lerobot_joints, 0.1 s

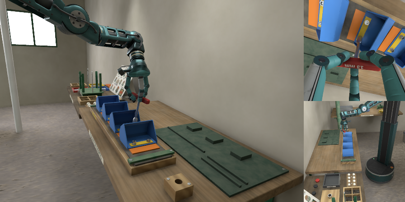R joints 29 58 29 -36 -101 -66, 532 -319 1042, 5 -3 -100, 81 59 2, 26, tips 0 -20 154, 18 10 153, -20 12 155. Torso joints 841. Base. Camera -225 -613 1242, 92 28 -26, 31 -95 4
{"j1.pos": 28.5, "j2.pos": 57.9, "j3.pos": 28.6, "j4.pos": -36.3, "j5.pos": -100.8, "j6.pos": -65.9, "grip.pos": 17, "thumb_x.pos": 0.0, "thumb_y.pos": -19.8, "thumb_z.pos": 153.6, "index_x.pos": 17.8, "index_y.pos": 10.3, "index_z.pos": 153.4, "middle_x.pos": -20.2, "middle_y.pos": 11.6, "middle_z.pos": 154.6, "t1.pos": 841.4, "forward.pos": 0.0, "left.pos": 0.0, "turn_left.pos": 0.0}

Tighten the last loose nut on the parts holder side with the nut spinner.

{"j1.pos": 28.5, "j2.pos": 57.8, "j3.pos": 28.7, "j4.pos": -36.2, "j5.pos": -100.8, "j6.pos": -65.9, "grip.pos": 6, "thumb_x.pos": 0.0, "thumb_y.pos": -13.8, "thumb_z.pos": 148.6, "index_x.pos": 7.8, "index_y.pos": 4.3, "index_z.pos": 146.4, "middle_x.pos": -4.2, "middle_y.pos": 2.6, "middle_z.pos": 144.6, "t1.pos": 841.4, "forward.pos": 0.0, "left.pos": 0.0, "turn_left.pos": 0.0}
